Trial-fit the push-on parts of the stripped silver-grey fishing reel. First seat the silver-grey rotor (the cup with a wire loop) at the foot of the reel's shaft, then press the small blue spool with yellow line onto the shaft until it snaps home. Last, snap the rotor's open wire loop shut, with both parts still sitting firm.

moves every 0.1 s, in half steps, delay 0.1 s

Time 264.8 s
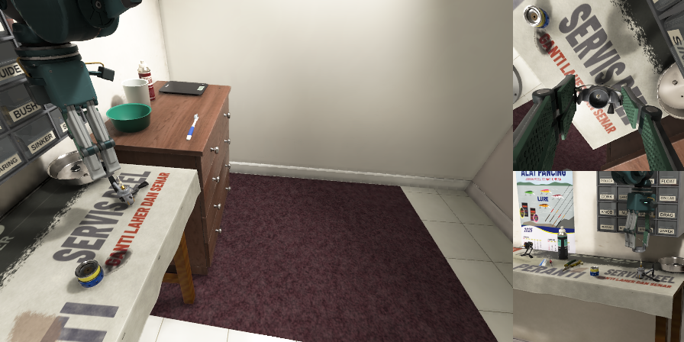C537 R413587368505600496422507562070e546456311

R501502501
R504504504
R507508507501498499500
R511516511501494499500
R514524514501494499500
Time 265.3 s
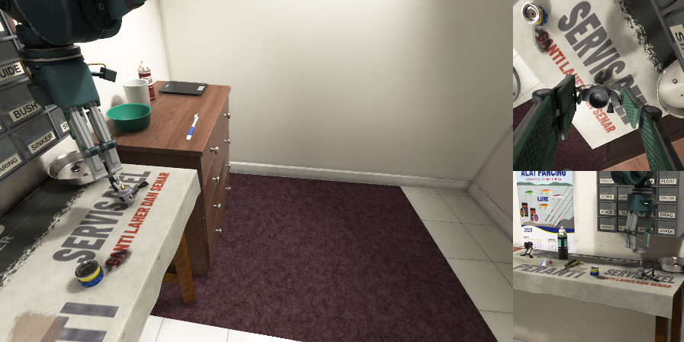C537 R414589369506600497421507561070e546456312

R514526511500496497500
R510526507500496497500
R506526506
R503524503500500500500
R501520501
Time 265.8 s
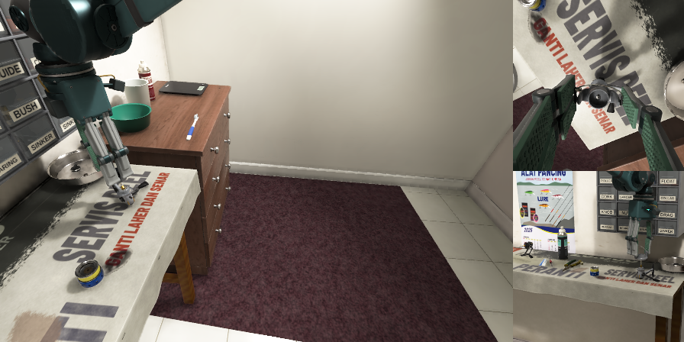C537 R417596372507600497419507558070e545458313

R500512500
R500506500
hold
hold
hold
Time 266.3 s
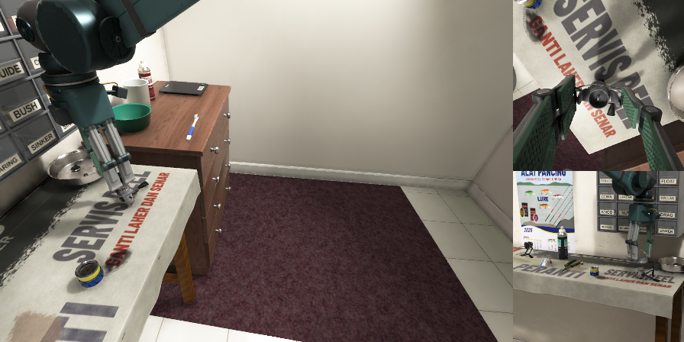C537 R417599372507600497419507559070e545459314

R500502500
R500506500
R501510501
R503510500
R503510500
R500510500
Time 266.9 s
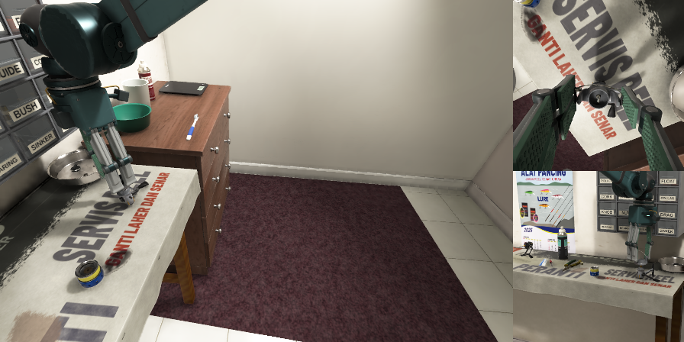C537 R417601372507600497419507559070e544460314

R500512500
R503512500
R503510500
hold
hold
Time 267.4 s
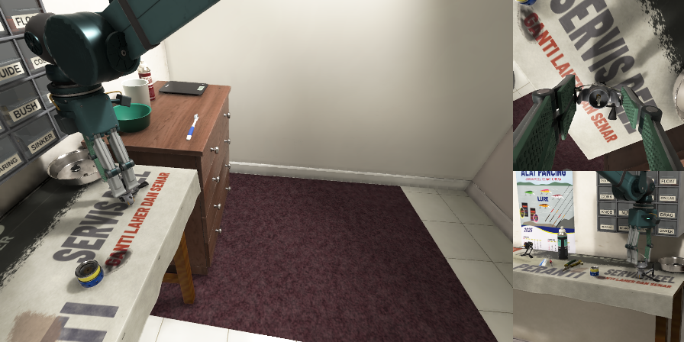C537 R418604372507600497419507559070e544461314

hold
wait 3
R499502501503500500500
R499506501
R500510500
R500510500
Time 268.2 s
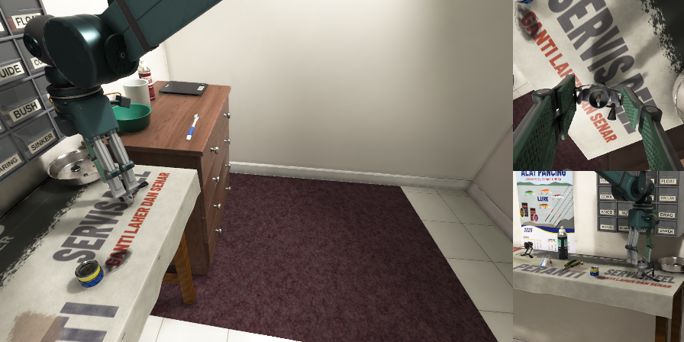C537 R418604372507600498419507559070e543461314

R500500500
hold
hold
hold
hold
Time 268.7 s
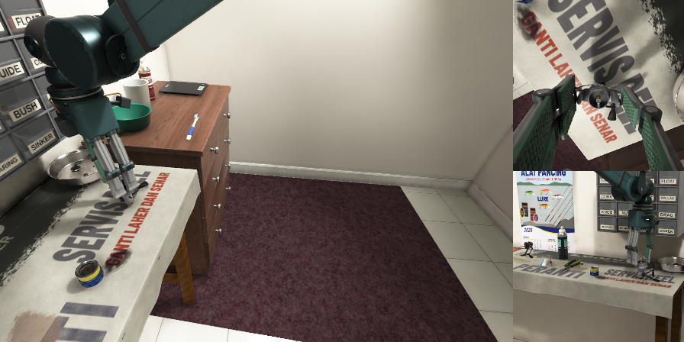C537 R418605372507600498419506559070e544461314

hold
R500496500
R500494500
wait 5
R500502500
R500508500
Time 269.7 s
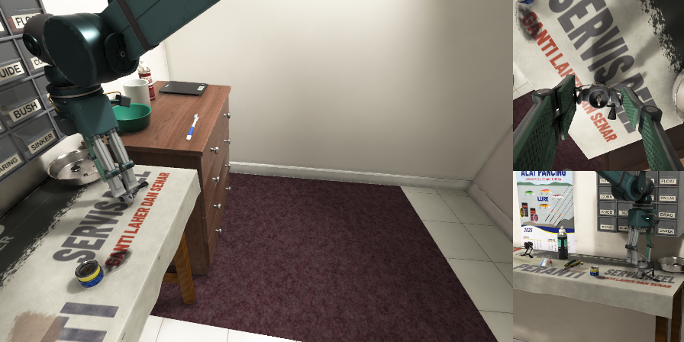C537 R418604372507600498419506559070e544461314

R500512500
R500508500
R500500500
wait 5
R500500500500500500519
hold
hold
hold
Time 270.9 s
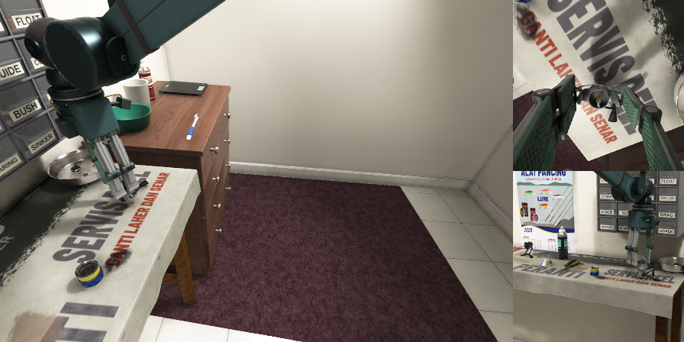C537 R418605372507600498419506559070e543461314

hold
hold
hold
hold
R500484500
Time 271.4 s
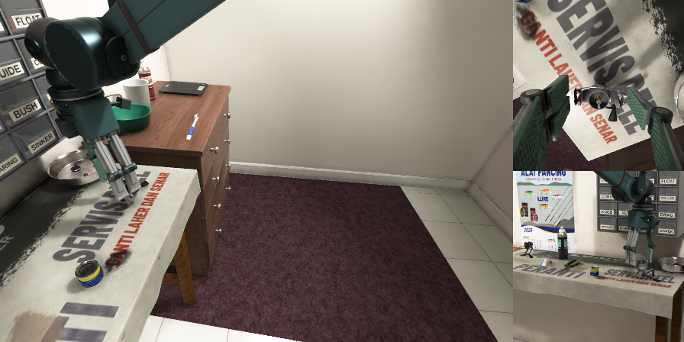C537 R418605372507600498419506559090e543461314

R500466500500500500474
R501444496497500503500
R503434486493500507500
R512446466484502513500
R516472445477504520500
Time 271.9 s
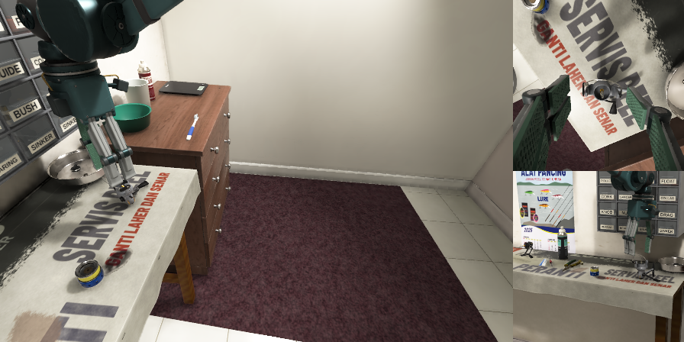C537 R419592368502600493419506559069e549452313

R520488432473504524500
R522496422471502525500
R521500421470502527500
R521502421469502525500
R522516425471502522500
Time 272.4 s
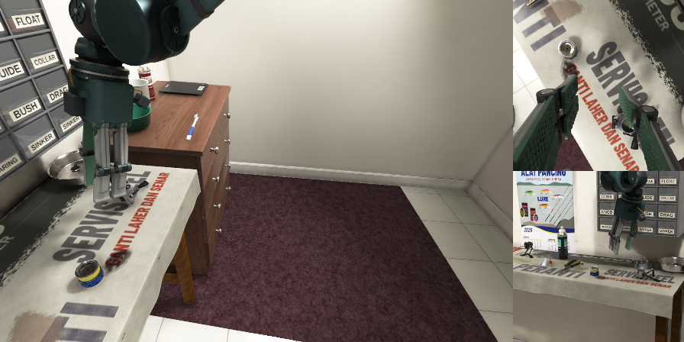C537 R424590348478593470420501560064e561438311

R521536429476502518500
R519554434480500514500
R518564441483500511500
R513556453487498507500
R512538469491498503500
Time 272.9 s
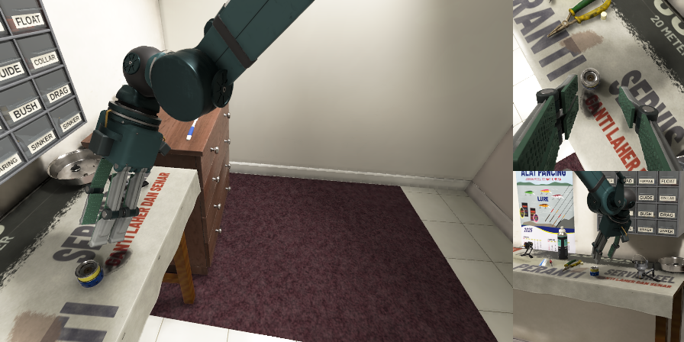C537 R429603331465583456421499562064e560439312

R504522484
hold
hold
hold
R497510494500500500500
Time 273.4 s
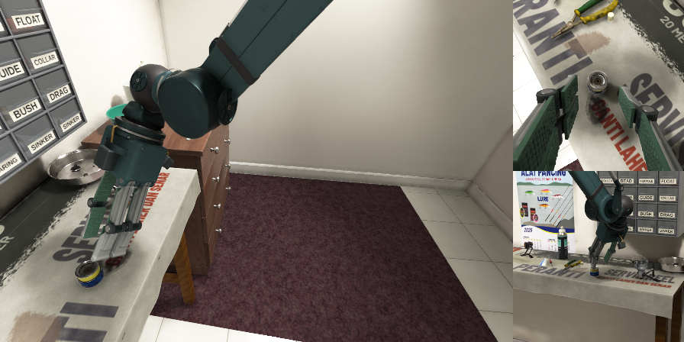C537 R429606329465582455421500561064e559441312

R493520487
R487534479
R485542476
R485538479
R490524484
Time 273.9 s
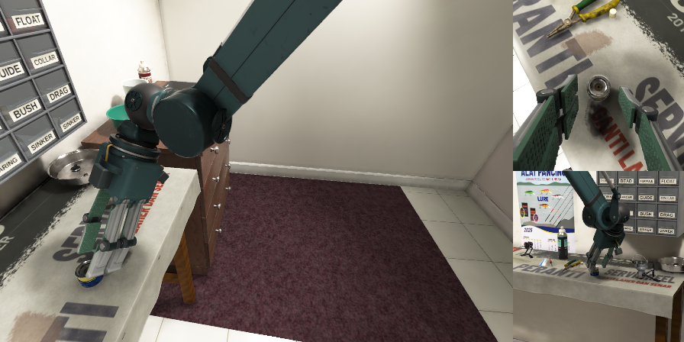C537 R426615324465582455421500561064e553446311

R496510493
hold
hold
hold
R500500500500500500468
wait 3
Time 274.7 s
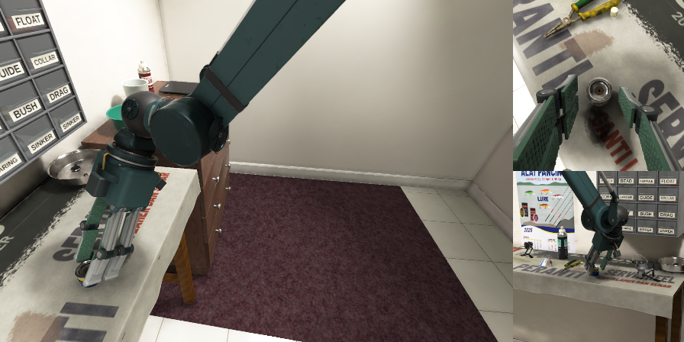C537 R426616323465582455421500561064e552447311

hold
hold
hold
hold
R500500500500500500492
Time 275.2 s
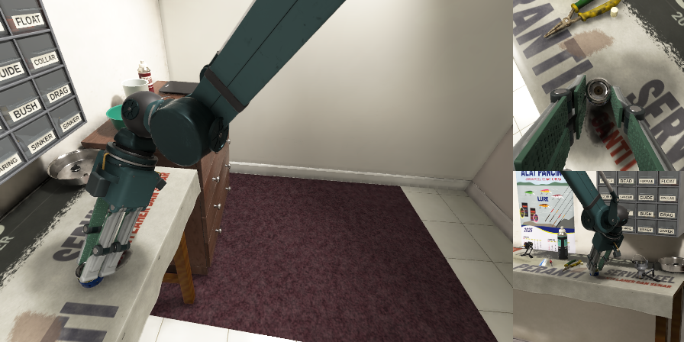C537 R426616323465582455421500561038e552447311

hold
hold
R500488500
R499474501
R498456513
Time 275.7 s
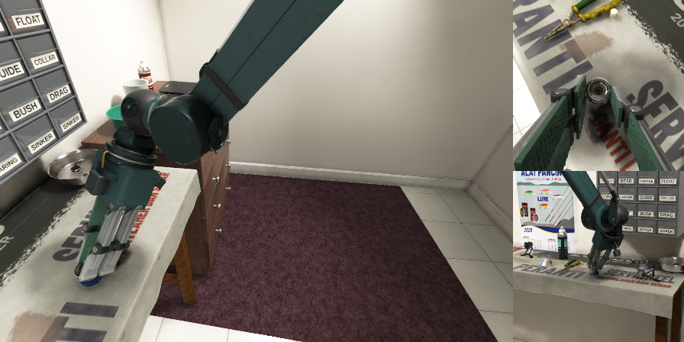C537 R426613323465582455421500561038e554445311

R495442530501500499500
R494430551501500496500
R491430568501500496500
R489430578501500496500
R489430581503502497500
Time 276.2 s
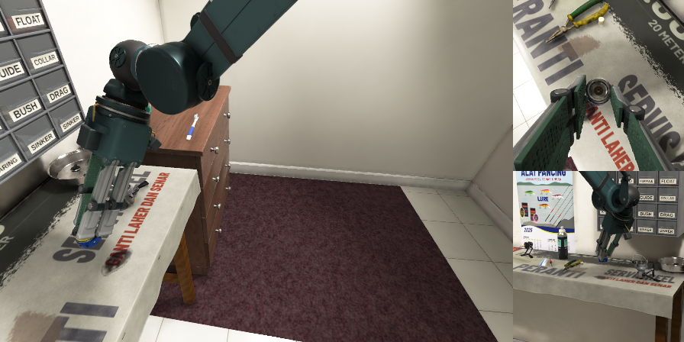C537 R424595338470584456421503561038e560440313

R489438581503502497500
R491448582503502497500
R489472583503500497500
R488494585503500497500
R488510588503502497500
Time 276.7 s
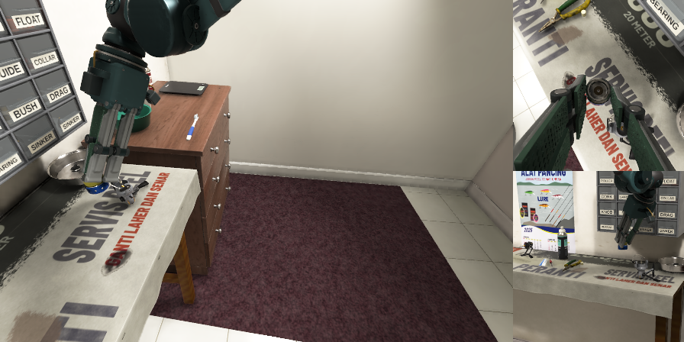C537 R421584361474587457421506560038e561444321

R491514582503502497500
R492512564503502497500
R494508542
R497504520
R501502507503500500500
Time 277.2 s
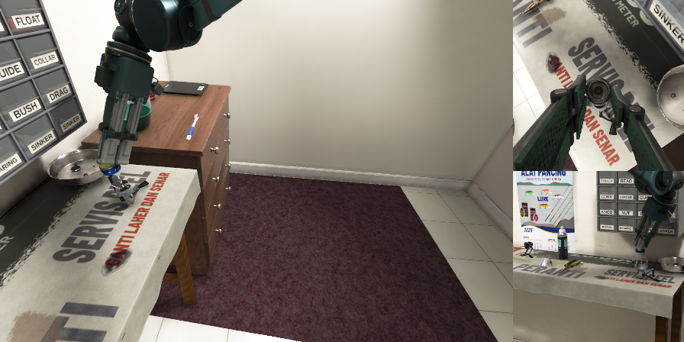C537 R419586376475587458421507561038e558452329

R500500500
hold
hold
hold
R501506501
R503514503499500501500
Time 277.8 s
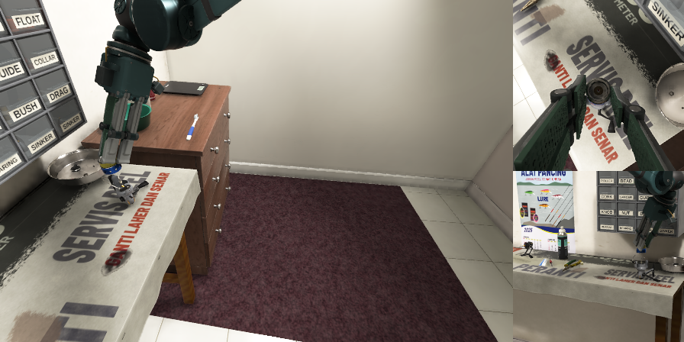C537 R419586376476588459421507561038e558452328

R504522504497500503500
R506528503497500503500
R506530503
R504526504
R503518503499500499500
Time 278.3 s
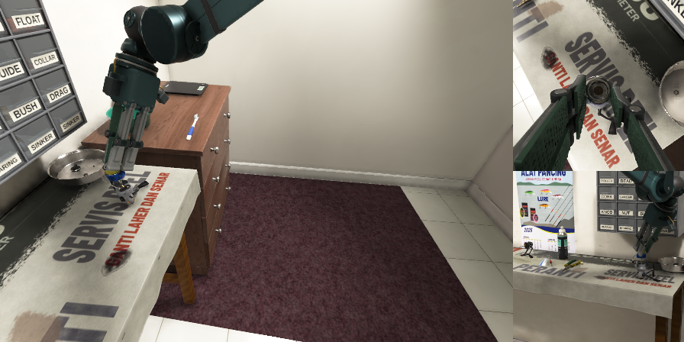C537 R420593377474587458421506561038e557455331

R500512500
R500506500500500500500
hold
hold
hold
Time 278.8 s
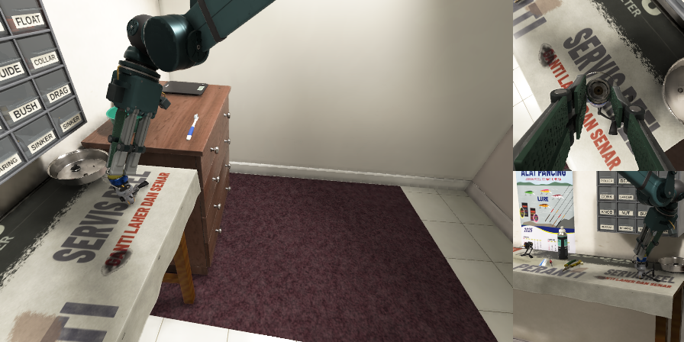C537 R421595377474587457421506561038e557456331

R501502499
R501506499
R500510500
R500512500
R500508500500498500500
R499504501500494500500
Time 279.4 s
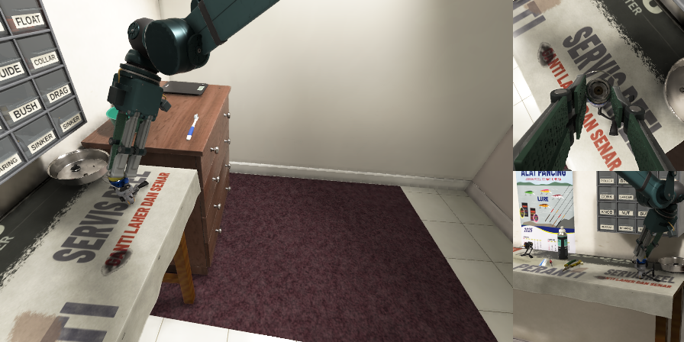C537 R421598377474586457421506561038e556457332

R501504501500500500500
R503504500500510500500
R504502499501506501500
R499502499500492500500
R497500500499494499500
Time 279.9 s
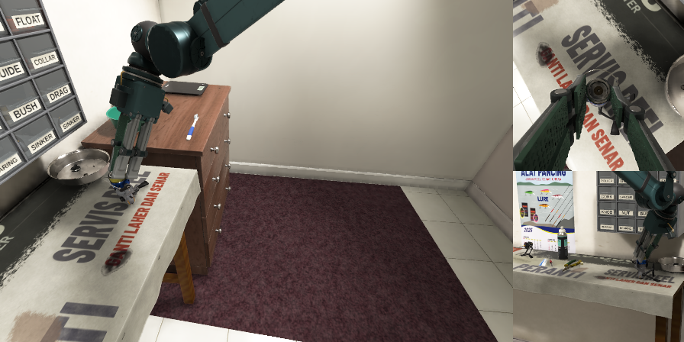C537 R421598377473586458421506562038e556457332

R499502501500508500500
R501502501501508501500
R501506501501498501500
R500508500
R500510500499498499500
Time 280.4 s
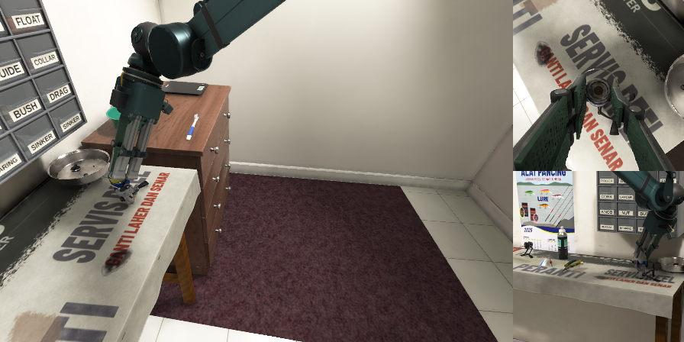C537 R421599377473586458421506561038e556457332

R500512500
R500512500
R500498500
R500498500
hold
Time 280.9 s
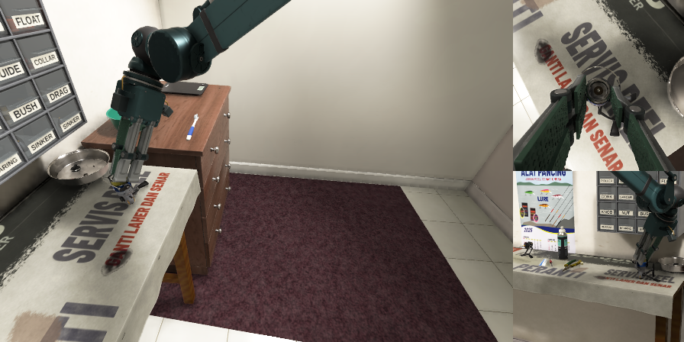C537 R421600377474586457421507561038e556459332

hold
hold
hold
R499500499500500500510
hold
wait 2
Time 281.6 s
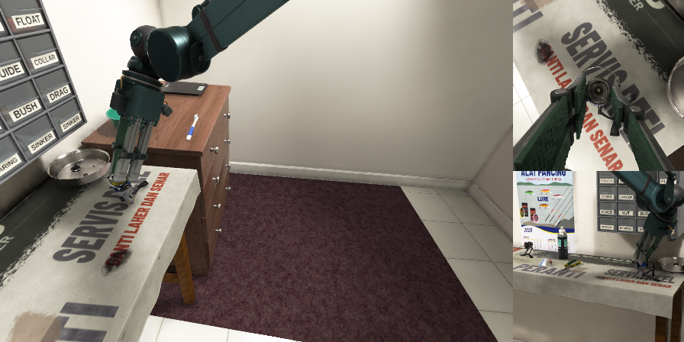C537 R421601377474587457421506561047e555458332

hold
hold
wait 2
R503494503
R506486509500500500540
R510474513500500500540
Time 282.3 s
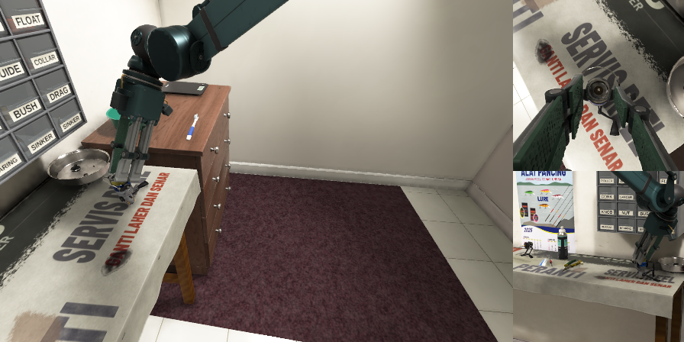C537 R422599378474586457421506561048e556458332

R508468514501500499540
R506470511507500496540
R501478504511498492532
R494488491519498485500
R487500484526498480500
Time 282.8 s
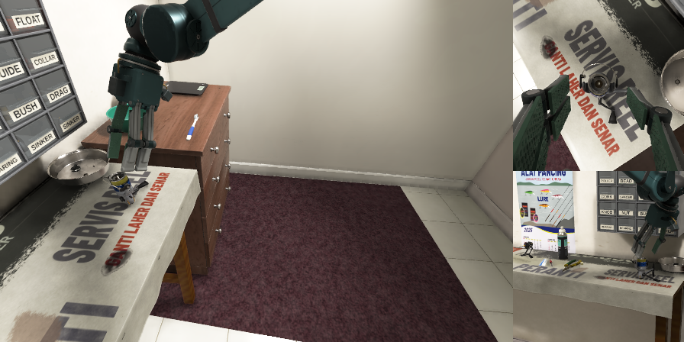C537 R422592379480591464421507561088e557454329

R485506479530498479500
R485506479530498479500
R483506477529498478500
R485506481529498478500
R487504484523498483500
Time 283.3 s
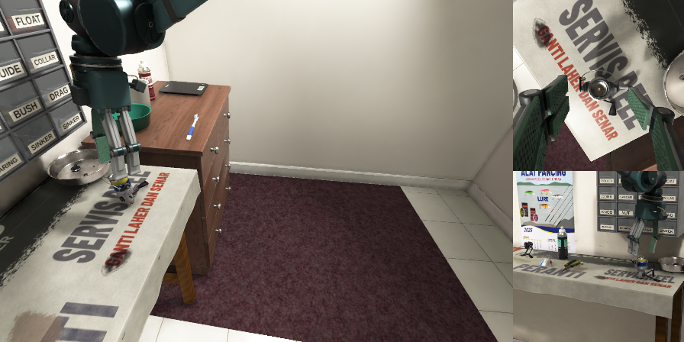C537 R418594374500599488421507561092e549455317

R493502490516500490500
R497502497510500496500
R499500496
hold
hold
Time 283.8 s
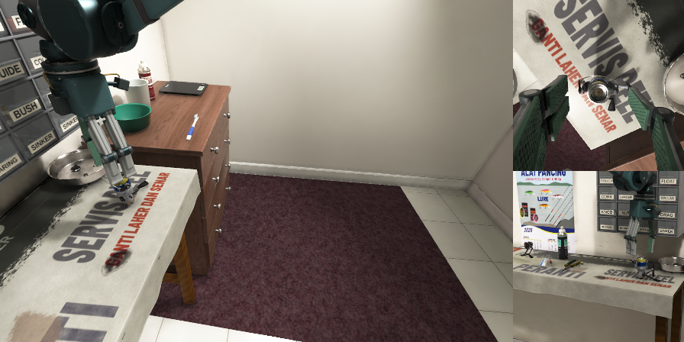C537 R417594373505600497421506561092e547456314

hold
hold
hold
R500502503
hold
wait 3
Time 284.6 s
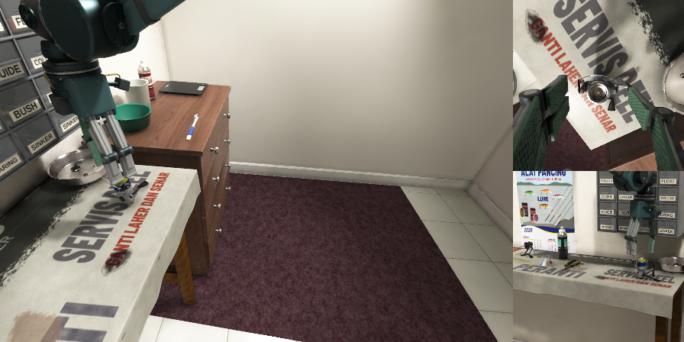C537 R417594373505600496421506561092e547456314

R501510499499498499500
R501520499499496499500
R501534499500494500500
R503540497500494500500
R501536499
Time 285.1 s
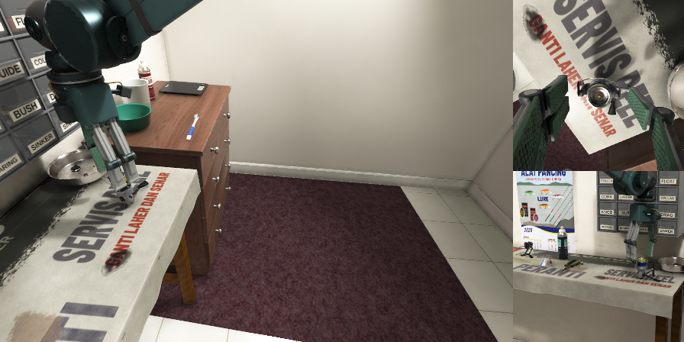C537 R418601373505600496419506558092e545459315

R500524500
R500512500
hold
hold
hold
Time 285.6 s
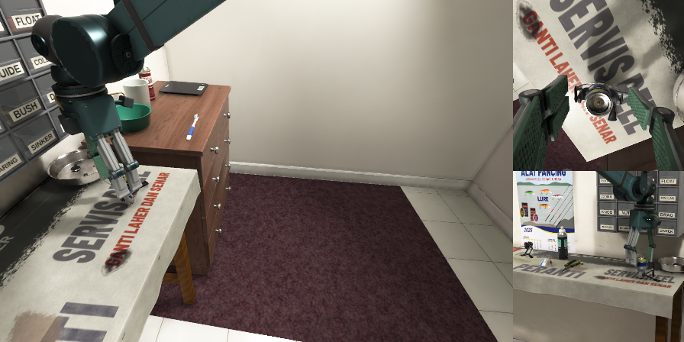C537 R418604372505600496419507558092e544461315

hold
hold
hold
R499500499
hold
hold
hold
R500500500500500500472
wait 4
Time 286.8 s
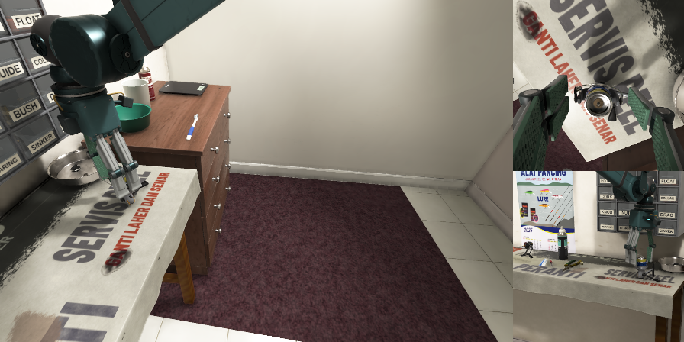C537 R418604372505600496419507558085e544461315

hold
hold
hold
R500500500500500500492
hold
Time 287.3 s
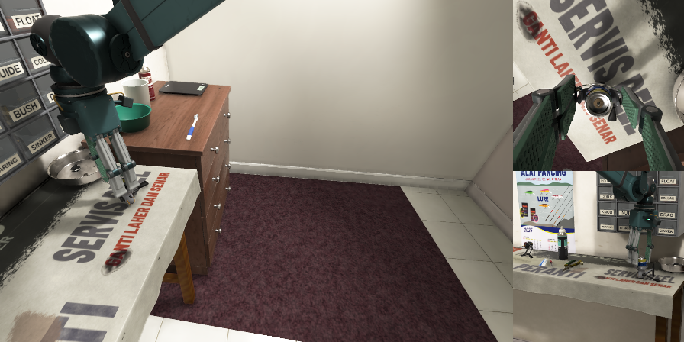C537 R418604372505600496419507558071e544461315

hold
R497500497497500503500
R496500493493502507500
R493500490489502508500
R492502489486502511500
R490502487483502511500
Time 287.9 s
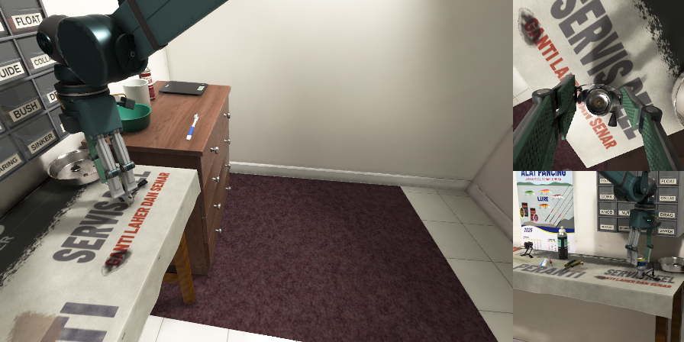C537 R417604371501600490419506558071e546460317

R489504486481502513500
R486508486480504511500
R487510487480504511500
R486514486482502510500
R486516486482502507500
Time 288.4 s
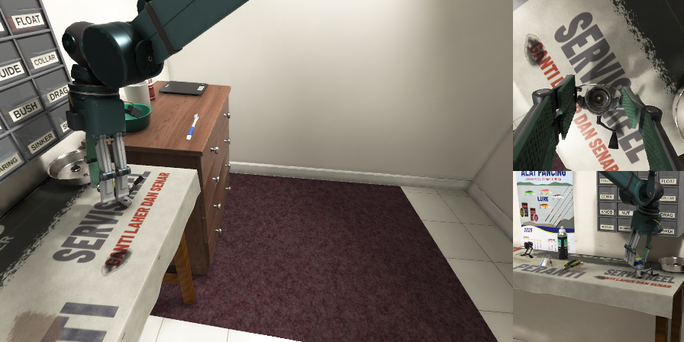C537 R413606367489596473420508559071e546462321

R486520489483504505500
R487518490483504503500
R487518490487502498500
R486520491490502496500
R487520493493502496500
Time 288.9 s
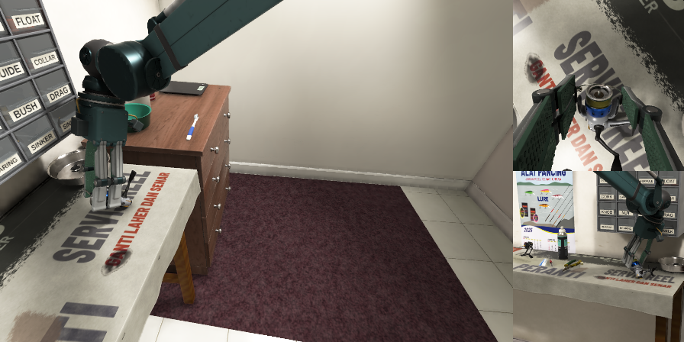C537 R409611363487591460421515560071e543472325

R490520496493502496500
R493516496494502494500
R493516499496500493500
R494512497496500496500
R496510499497500497500
